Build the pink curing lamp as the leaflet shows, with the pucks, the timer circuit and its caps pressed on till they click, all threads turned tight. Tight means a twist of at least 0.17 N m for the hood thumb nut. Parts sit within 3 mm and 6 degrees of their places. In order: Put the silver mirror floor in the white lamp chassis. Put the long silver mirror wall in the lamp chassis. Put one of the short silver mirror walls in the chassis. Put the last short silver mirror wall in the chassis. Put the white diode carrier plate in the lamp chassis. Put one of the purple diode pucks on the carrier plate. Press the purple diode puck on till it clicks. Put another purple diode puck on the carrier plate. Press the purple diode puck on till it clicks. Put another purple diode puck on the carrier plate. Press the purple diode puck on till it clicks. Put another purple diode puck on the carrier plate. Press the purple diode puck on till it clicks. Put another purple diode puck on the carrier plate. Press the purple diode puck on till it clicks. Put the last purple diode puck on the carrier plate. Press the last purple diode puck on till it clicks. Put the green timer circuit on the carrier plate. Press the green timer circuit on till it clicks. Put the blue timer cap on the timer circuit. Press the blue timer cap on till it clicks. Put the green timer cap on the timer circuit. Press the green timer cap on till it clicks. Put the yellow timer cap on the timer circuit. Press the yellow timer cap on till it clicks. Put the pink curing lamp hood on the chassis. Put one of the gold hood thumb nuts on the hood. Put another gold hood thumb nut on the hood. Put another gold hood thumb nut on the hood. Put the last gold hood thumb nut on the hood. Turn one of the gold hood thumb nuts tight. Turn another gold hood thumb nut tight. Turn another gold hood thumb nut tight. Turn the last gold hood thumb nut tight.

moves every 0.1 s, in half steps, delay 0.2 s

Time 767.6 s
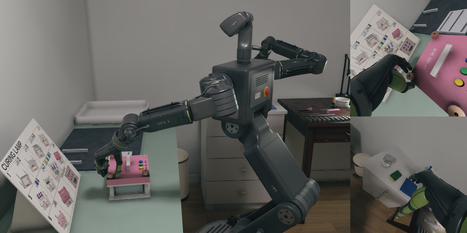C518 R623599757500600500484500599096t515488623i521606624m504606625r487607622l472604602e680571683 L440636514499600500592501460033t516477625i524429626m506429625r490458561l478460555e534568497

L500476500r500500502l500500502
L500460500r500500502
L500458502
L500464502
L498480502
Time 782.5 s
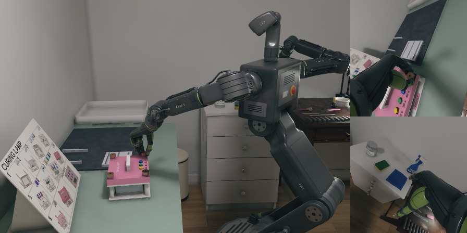C518 R656599760500600500485500599096t515488623i521606624m504606625r487607622l472604602e712571684 L467636558500600501578501438016t515469624i524439626m506437625r490458556l478458551e544558506

L498502498498524500500
L498502498498550498500
L498502500500570498500
L498502500500586500500t499485495i498511497r500499500
L498502500500598500500
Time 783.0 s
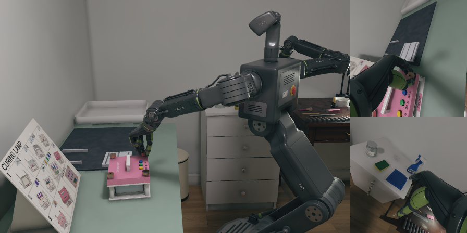C518 R656599760500600500485500599096t515488623i521606624m504606625r487607622l472604602e712571684 L467636558501600500561500421016t516468624i524438626m506437625r490458556l478458551e542566505

L500502500500606500500
L500502500500610500500
L500502500500612498500
L500502500498614498500
L500502500498612500500
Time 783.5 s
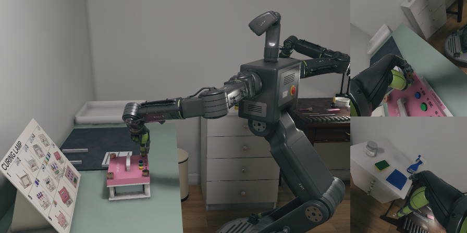C518 R656599760500600500485500599096t515488623i521606624m504606625r487607622l472604602e712571684 L467636558500600501471501404015t514468624i524439626m506437625r490457556l478458551e523575514

L500500500498598500500t503484495i498509497
L500500500498576498500t503484495i499508497
L500500500500546498500t502492498i499504499m500504499
L500500500500518500500t499500500i500499500m500499500
Lt499502500i500497500m500497500
